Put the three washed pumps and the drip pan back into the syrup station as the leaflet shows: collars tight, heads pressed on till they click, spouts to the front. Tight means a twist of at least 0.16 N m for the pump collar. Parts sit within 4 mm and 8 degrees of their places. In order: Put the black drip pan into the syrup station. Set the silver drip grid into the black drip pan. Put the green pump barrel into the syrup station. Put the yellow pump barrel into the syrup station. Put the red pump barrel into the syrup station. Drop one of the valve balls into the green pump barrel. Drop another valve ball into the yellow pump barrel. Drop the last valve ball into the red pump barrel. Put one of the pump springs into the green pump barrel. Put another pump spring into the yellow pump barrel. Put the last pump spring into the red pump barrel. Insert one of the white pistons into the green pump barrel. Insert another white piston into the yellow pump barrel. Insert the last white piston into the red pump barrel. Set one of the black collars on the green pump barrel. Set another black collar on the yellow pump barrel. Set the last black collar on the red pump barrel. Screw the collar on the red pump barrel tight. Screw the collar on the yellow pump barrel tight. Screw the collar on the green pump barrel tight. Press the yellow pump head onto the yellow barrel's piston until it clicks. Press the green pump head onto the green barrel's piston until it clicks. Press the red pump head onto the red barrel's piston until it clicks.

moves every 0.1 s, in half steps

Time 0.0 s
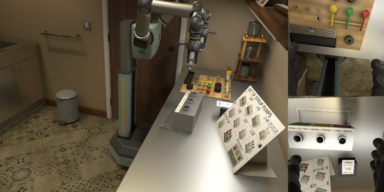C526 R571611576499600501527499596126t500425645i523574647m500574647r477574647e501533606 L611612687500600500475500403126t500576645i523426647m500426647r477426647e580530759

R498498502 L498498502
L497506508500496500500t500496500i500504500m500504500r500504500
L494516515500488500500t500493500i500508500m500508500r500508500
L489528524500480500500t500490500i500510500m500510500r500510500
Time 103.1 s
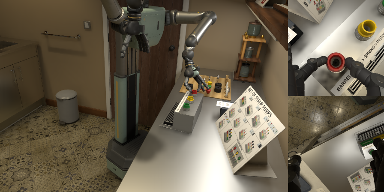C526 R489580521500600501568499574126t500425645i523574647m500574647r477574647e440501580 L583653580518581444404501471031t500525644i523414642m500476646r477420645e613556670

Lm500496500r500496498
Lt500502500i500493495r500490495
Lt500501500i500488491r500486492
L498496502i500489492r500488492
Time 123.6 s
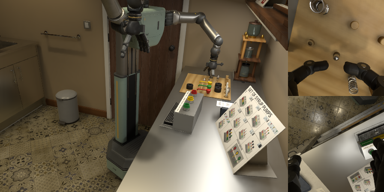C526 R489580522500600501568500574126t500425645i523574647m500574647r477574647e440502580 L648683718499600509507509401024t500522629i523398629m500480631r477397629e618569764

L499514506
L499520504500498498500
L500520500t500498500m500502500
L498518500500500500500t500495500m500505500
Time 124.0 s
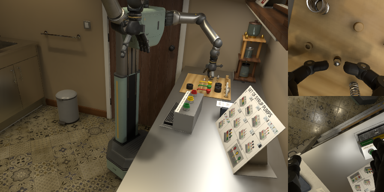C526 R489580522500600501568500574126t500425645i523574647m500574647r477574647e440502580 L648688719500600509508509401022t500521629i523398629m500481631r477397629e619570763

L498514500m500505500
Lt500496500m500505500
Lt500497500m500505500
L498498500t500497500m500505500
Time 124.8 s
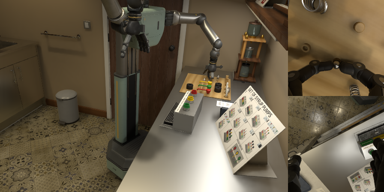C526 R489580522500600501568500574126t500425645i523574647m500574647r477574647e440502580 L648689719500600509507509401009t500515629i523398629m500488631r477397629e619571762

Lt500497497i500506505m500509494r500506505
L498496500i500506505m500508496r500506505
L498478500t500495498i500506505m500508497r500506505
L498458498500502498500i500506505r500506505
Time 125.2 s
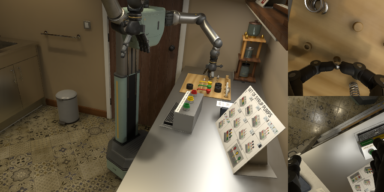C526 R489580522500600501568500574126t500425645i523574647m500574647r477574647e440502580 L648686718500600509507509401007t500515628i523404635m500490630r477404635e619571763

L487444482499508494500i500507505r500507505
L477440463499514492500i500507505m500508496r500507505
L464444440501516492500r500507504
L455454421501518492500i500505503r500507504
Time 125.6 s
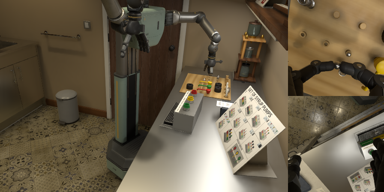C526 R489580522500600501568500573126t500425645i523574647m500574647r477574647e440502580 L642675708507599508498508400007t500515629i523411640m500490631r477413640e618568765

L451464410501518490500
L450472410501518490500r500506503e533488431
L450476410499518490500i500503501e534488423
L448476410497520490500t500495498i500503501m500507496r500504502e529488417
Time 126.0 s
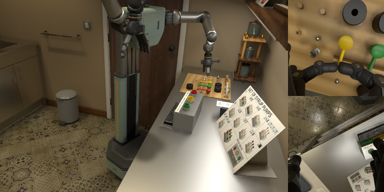C526 R489580522500600501568500574126t500425645i523574647m500574647r477574647e440501580 L632669688516599506484509402000t500512627i523416642m500496627r477419644e625566751

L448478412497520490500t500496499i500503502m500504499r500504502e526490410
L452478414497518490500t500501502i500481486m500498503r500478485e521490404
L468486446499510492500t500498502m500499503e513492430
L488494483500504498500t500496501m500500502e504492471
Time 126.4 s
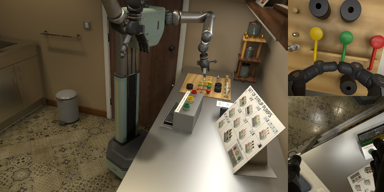C526 R489580521500600501568499574126t500425645i523574647m500574647r477574647e440501580 L624665673523597503475509404000t500511629i523402632m500495630r477401632e629563733

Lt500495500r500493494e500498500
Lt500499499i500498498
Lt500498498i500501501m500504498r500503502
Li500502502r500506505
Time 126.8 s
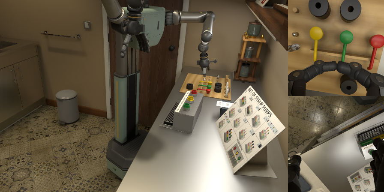C526 R489580522500600501568500574126t500425645i523574647m500574647r477574647e440501580 L624665674522598503474508404000t500509629i523399630m500495631r477400631e629563733

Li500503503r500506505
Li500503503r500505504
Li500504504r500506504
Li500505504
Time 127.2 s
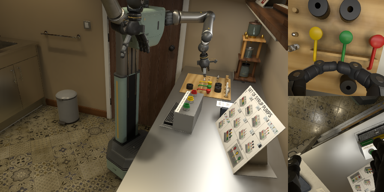C526 R489580522500600501568499574126t500425645i523574647m500574647r477574647e440501580 L624665673522598503474509404000t500509629i523402633m500495631r477406636e629563733

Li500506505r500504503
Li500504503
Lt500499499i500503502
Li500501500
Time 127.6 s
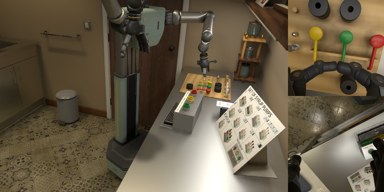C526 R489580522500600501568499574126t500425645i523574647m500574647r477574647e440501580 L624665673522598503474509404000t500510629i523407637m500495630r477409638e629563733

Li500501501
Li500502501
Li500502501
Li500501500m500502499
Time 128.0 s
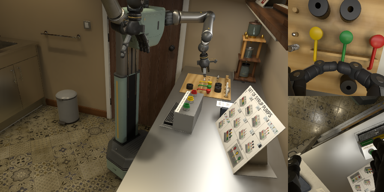C526 R489580522500600501568499574126t500425645i523574647m500574647r477574647e440501580 L624665673522598503474509404000t500510629i523410638m500496630r477409638e629563733

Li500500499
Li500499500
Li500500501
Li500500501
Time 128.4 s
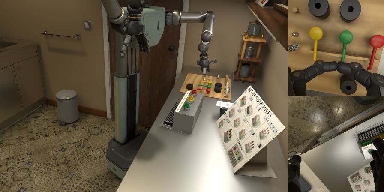C526 R489580522500600501568499574126t500425645i523574647m500574647r477574647e440501580 L624665673522598503474509404000t500510629i523408638m500496630r477409638e629563733

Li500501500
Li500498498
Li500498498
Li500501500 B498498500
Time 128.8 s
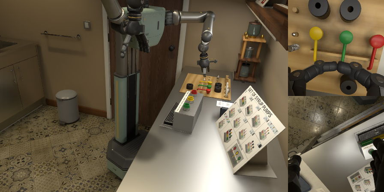C526 R489580522500600501568499574126t500425645i523574647m500574647r477574647e440501580 L624665673522598503474509404000t500510629i523407637m500496630r477409638e629563733

Lt500499499i500502501 B494493500
B489487500
B484481500
B479474500
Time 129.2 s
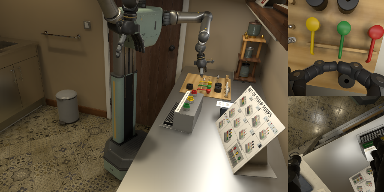C526 R481580521499600501568500574126t500425645i523574647m500574647r477574647e433501579 L616665673521598503474508404000t500510629i523409638m500496630r477409638e622563733

B474469500
B469464499
B466460499
B463456500
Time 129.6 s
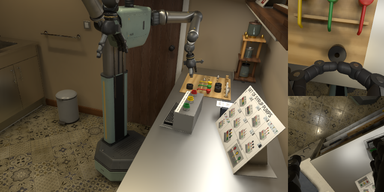C526 R459580518500600501568500573126t500425645i523574647m500574647r477574647e413501577 L595665669522598503474508404000t500510629i523409638m500496630r477409638e602563730

B461453500
B458450500
B456447500
B456448500
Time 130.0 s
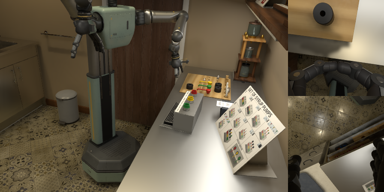C526 R430580514500600501568500573126t500425645i523574647m500574647r477574647e385501573 L566665665522598503474509404000t500510629i523409638m500496630r477409638e574563726

B454446499
B455447499
B456447499
B457449500
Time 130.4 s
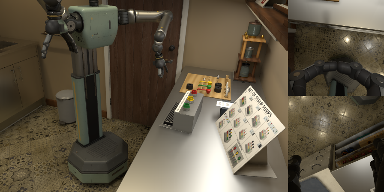C526 R399580510500600501568499573126t500425645i523574647m500574647r477574647e355501569 L535665661522598503474509404000t500510629i523409638m500496630r477409638e544563721

B459451500
B462455500
B465459499
B468463499
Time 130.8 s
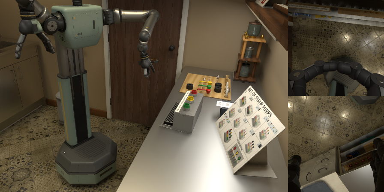C526 R373580507500600501568499573126t500425645i523574647m500574647r477574647e329501566 L510665658522598503474509404000t500510629i523409638m500496630r477409638e518563718

B472467500
B477473500
B482478500
B487484500
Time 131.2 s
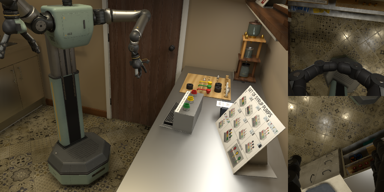C526 R359580505500600501568499573126t500425645i523574647m500574647r477574647e312501564 L495665656522598503474509404000t500510629i523409638m500496630r477409638e502563716

B492490500
B498498500
B503507500
B509517500
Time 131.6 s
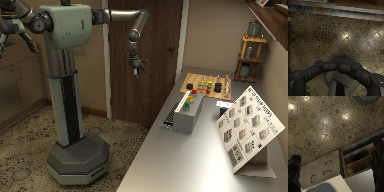C526 R359580505500600501568499573126t500425645i523574647m500574647r477574647e311501564 L495665656522597503474509404000t500510629i523409638m500496630r477409638e500563716

B514528500
B519538501
B522546501
B525552501
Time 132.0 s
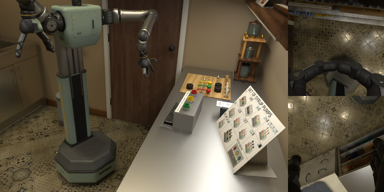C526 R378580512500600501568499573126t500425645i523574647m500574647r477574647e327501570 L514665664522598503474509404000t500510629i523409638m500496630r477409638e516563723

B527556500
B528557500
B528557500
B526554501
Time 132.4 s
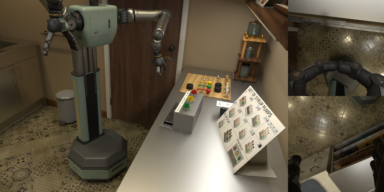C526 R404580523500600501568500573126t500425645i523574647m500574647r477574647e352501580 L540665674522598503474509404000t500510629i523409638m500496630r477409638e542563733

B523547501
B520540501
B515531500
B510521500
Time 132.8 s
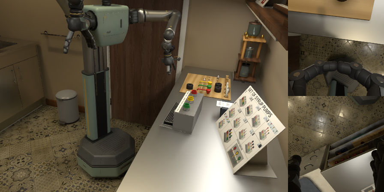C526 R422579530499600501568500574126t500425645i523574647m500574647r477574647e371501587 L558666681521598503474508404000t500510629i523409638m500496630r477409638e560563740

B505511500
hold
hold
hold
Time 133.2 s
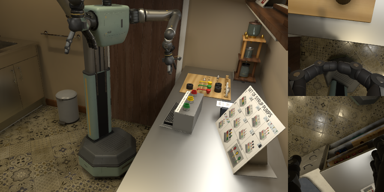C526 R422580530500600501568499573126t500425645i523574647m500574647r477574647e373502589 L558665681522598503474509404000t500510629i523409638m500496630r477409638e563563741

hold
hold
hold
hold
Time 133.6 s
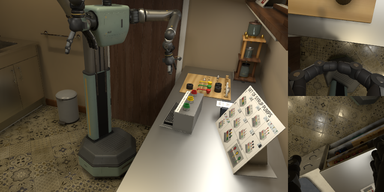C526 R423580530500600501568500573126t500425645i523574647m500574647r477574647e374501588 L558665682522598503474509404000t500510629i523409638m500496630r477409638e563563741

hold
hold
hold
B500500498
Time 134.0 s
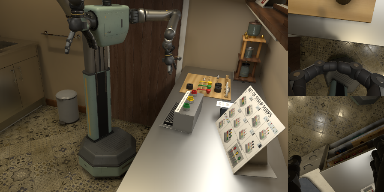C526 R422580530500600501568499573126t500425645i523574647m500574647r477574647e374501588 L558665682522598503474509404000t500510629i523409638m500496630r477409638e563563742

B500500495
B500500490
B500500484
B500500479
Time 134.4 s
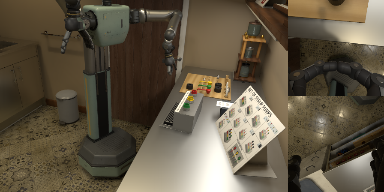C526 R417580530500600501571500571126t500425645i523574647m500574647r477574647e371501590 L558665677522598502470508405000t500510629i523409638m500496630r477409638e564563737

B500500474
B500500469
B500500464
B500500460
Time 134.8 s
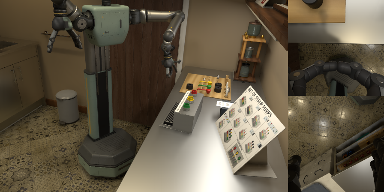C526 R400580532500600501577500564126t500425645i523574647m500574647r477574647e361501595 L555665663522598500461509408000t500510629i523409638m500496630r477409638e567563724

B500500455
B500500451
B500500447
B500500444
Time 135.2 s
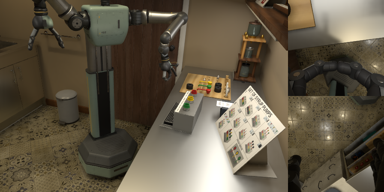C526 R375580537500600501586499551126t500425645i523574647m500574647r477574647e347501606 L548665644522598497448509415000t500510629i523409638m500496630r477409638e570563703

B500500440
B500500436
B500500433
B500500429
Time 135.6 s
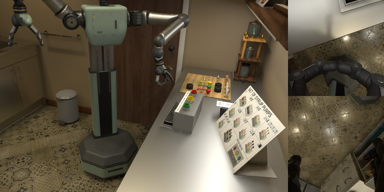C526 R344580550500600501594499533126t500425645i523574647m500574647r477574647e330501622 L535665620520598492432509427000t500510629i523409638m500496630r477409638e568563675

B500500426
B500500424
B500500421
B500500419
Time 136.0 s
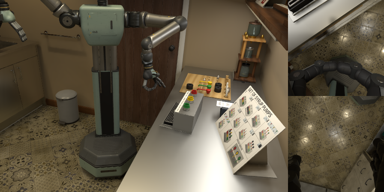C526 R312580573500600501599499510126t500425645i523574647m500574647r477574647e316501646 L514665597518598488417509445000t500510629i523409638m500496630r477409638e559563643

B500500417
B500500417
B500500414
B500500414
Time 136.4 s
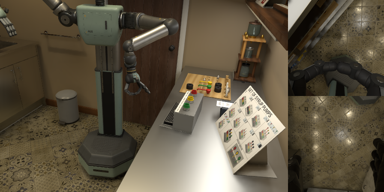C526 R284580606501600501599499484126t500425645i523574647m500574647r477574647e306501675 L485665577514598484406509468000t500510629i523409638m500496630r477409638e540563610

B500500414
B500500413
B500500414
B500500414
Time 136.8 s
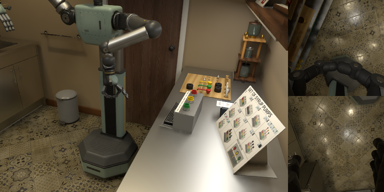C526 R264580646501600500591499459126t500425645i523574647m500574647r477574647e304501707 L451665565510598480401509494000t500510629i523409638m500496630r477409638e513563583

B500500417
B500500418
B500500418
B500500419
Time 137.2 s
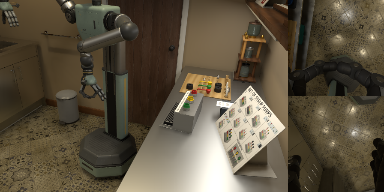C526 R256580687501600500578499438126t500425645i523574647m500574647r477574647e310501737 L417665563504598479402509519000t500510629i523409638m500496630r477409638e481563564

B500500421
B500500423
B500500426
B500500428
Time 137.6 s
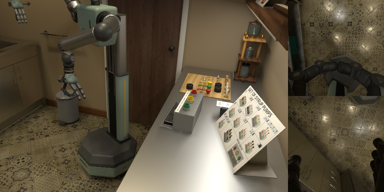C526 R258580726501600500562499421126t500425645i523574647m500574647r477574647e322501762 L386665568499598478409509541000t500510629i523409638m500496630r477409638e449563554

B500500431
B500500434
B500500438
B500500442
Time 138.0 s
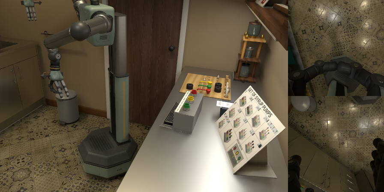C526 R267580758501600500545499411126t500425645i523574647m500574647r477574647e337501781 L361665578495598479419509558000t500510629i523409638m500496630r477409638e419563552

B500500446
B500500451
B500500454
B500500458
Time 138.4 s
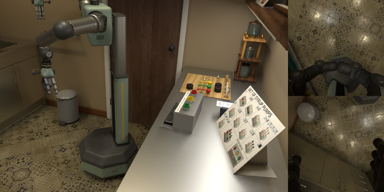C526 R278580781501600500531499405126t500425645i523574647m500574647r477574647e351501794 L344665588492598480429509570000t500510629i523409638m500496630r477409638e397563555

B500500463
B500500468
B500500473
B500500478
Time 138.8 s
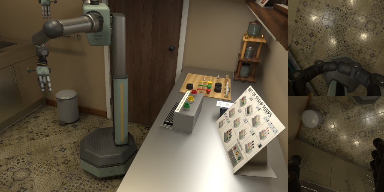C526 R286580794501600500522499402126t500425645i523574647m500574647r477574647e361501801 L335665596490598480435509576000t500510629i523409638m500496630r477409638e382563558

B500500482
B500500488
B500500493
hold
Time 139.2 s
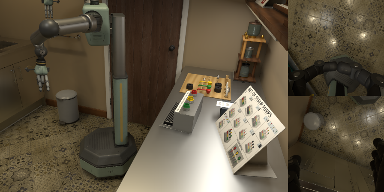C526 R290580799501600500519499402126t500425645i523574647m500574647r477574647e366501803 L331665599489598481438509578000t500510629i523409638m500496630r477409638e377563560

hold
hold
R504500499 L502500500
R504506499e496508497 L502506500e498508500
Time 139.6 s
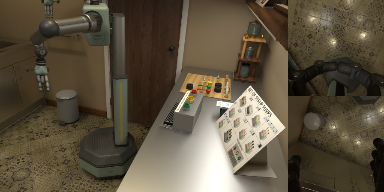C526 R290580798501600500519500402126t500425645i523574647m500574647r477574647e366502803 L331665599489598481438508578000t500510629i523409638m500496630r477409638e377563560

R502512500e496516497 L502514500e498516500
R502518500e496522497 L502520500e498522500
R502524500e496526497 L502524500e498526500
R504532499e496532497 L502530500e498534500
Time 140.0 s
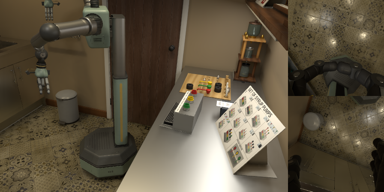C526 R290585798501600500519499402126t500425645i523574647m500574647r477574647e366506803 L331671599489598481438509578000t500510629i523409638m500496630r477409638e377568560

R504536499e496538499 L502536500e498538502
R502542500e494542501 L502544500e496542503
R502548500e494544503 L502548500e496546503
R502544500e494542501 L502544500e496544503
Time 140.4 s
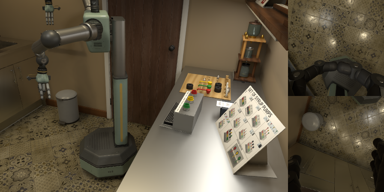C526 R290595798501600500519500402126t500425645i523574647m500574647r477574647e365515804 L331681599490598481438509578000t500510629i523409638m500496630r477409638e376577560

R504538499e496540499 L502538500e498540502
R504538499e496540499 L502538500e498538500
R504540499e496540497 L504540499e498540500
R502538500e496540497 L502538500e498540500
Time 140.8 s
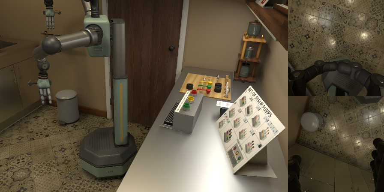C526 R290604798501600500519500402126t500425645i523574647m500574647r477574647e365524804 L331690599489598481438509578000t500510629i523409638m500496630r477409638e376585560

R502538500e496540497 L500538500e498542502
R502536500e496540497 L500536500e498540500
R504538499e496542497 L502540500e498542500
R504540499e496542499 L504540499e498542500
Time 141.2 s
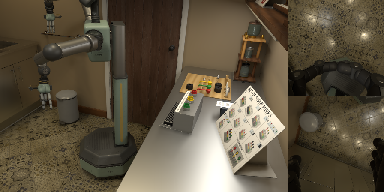C526 R290613798501600500519499402126t500425645i523574647m500574647r477574647e365533804 L331699599489598481438509578000t500510629i523409638m500496630r477409638e376595560

R504538499e496540499 L504540499e498542500
R502536500e496538497 L502536502e498540502
R502536500e496538497 L500536500e496538503
R502536500e496540497 L502536500e498538502
